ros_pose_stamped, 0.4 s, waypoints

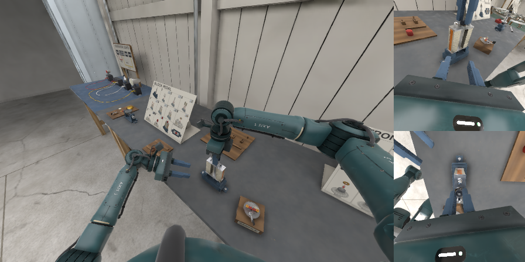R 443 -138 147, 0 0 -100, 80 -60 0, 15. L 452 -20 91, -12 -93 -34, -99 14 -2, 40. Base. Camera 115 -13 549, 79 -11 -60, -14 -99 0
right_pose: {position: {x: 0.4425, y: -0.1375, z: 0.1469}, orientation: {x: -0.894, y: -0.447, z: 0.002, w: 0.000}}
right_gripper: {position: 0.0155}
left_pose: {position: {x: 0.4520, y: -0.0203, z: 0.0908}, orientation: {x: 0.532, y: -0.620, z: 0.386, w: 0.428}}
left_gripper: {position: 0.0402}
base: {forward: 0.0000, left: 0.0000, turn_left: 0.000}

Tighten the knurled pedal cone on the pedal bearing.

right_pose: {position: {x: 0.4437, y: -0.1368, z: 0.1470}, orientation: {x: -0.984, y: -0.181, z: -0.001, w: 0.002}}
right_gripper: {position: 0.0000}
left_pose: {position: {x: 0.4521, y: -0.0202, z: 0.0906}, orientation: {x: 0.532, y: -0.620, z: 0.386, w: 0.428}}
